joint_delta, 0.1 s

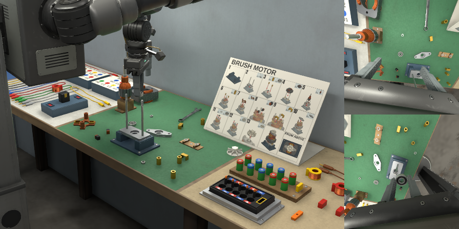R joints 102 10 -110 129 -69 -2 78, 367 -95 1110, 0 -1 -100, -77 -63 0, 31. L joints 103 12 -116 101 -64 8 1, 502 106 1107, 0 0 -100, 7 -100 0, 104. Torso joints 929. Base. Camera -479 -1361 1678, 57 72 -40, 79 -61 1

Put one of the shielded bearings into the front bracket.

R478449501428501502438496 L498535470435508518388500 B500500500
